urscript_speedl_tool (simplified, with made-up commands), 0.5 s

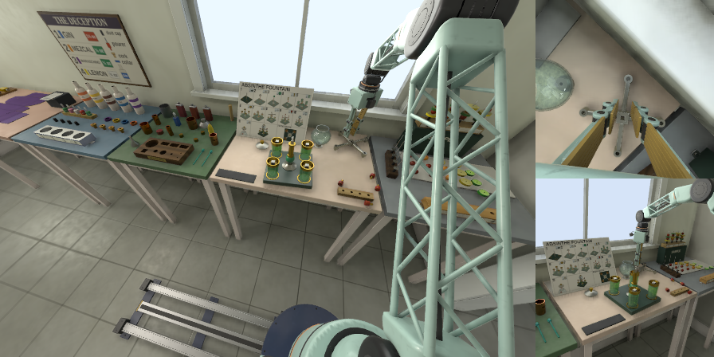R 472 588 876, 0 100 0, 93 0 36, 32. Base. Camera 660, 0 75 66, 100 0 0

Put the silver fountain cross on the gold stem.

speedl(in_tool([-0.001, 0.000, 0.068, 0.00, 0.00, 0.00]), a=5)
rq_move(245)
set_base([0.000, 0.000, 0.000])
